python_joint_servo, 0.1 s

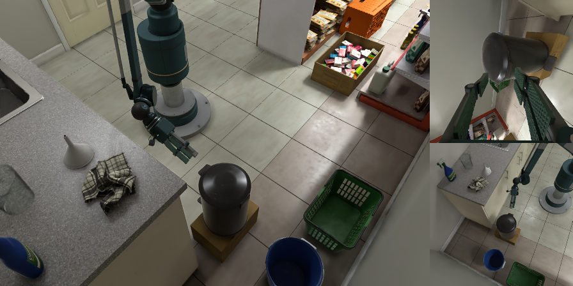R joints 97 51 160 51 67 -163, 149 -882 650, 67 -46 -58, -47 33 -82, 70. Torso joints 23. Camera 249 -1735 1837, 2 61 -79, 100 -7 -3
arm.servo_j([1.686, 0.898, 2.801, 0.898, 1.178, -2.844])
arm.gripper.move(0.070)
torso.move(0.023)

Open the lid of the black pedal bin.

arm.servo_j([1.677, 0.924, 2.810, 0.895, 1.172, -2.838])
